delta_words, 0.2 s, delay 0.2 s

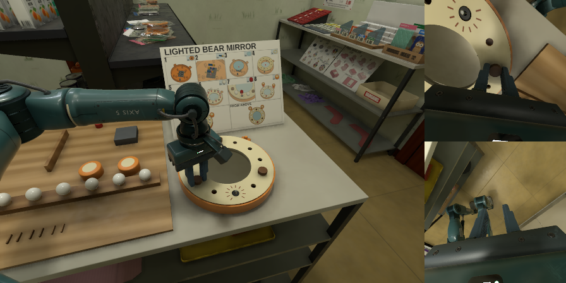R 386 290 95, 0 100 0, 93 0 -36, 30. L -38 395 341, 0 100 0, -85 0 -52, 24. Base. Head 17 39. Camera 447, 0 63 78, 100 0 0

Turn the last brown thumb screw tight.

L cw 44 close 5 B500500500 E500500
